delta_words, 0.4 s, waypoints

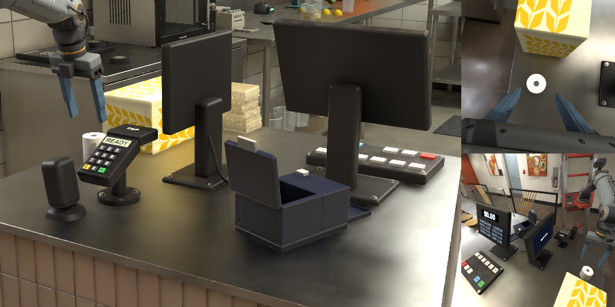R -359 491 1904, 12 97 22, 87 0 -50, 84. Camera 625, 0 30 96, 100 -1 0

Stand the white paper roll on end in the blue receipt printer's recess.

R left 6 down 6 away 14 tipaway 1
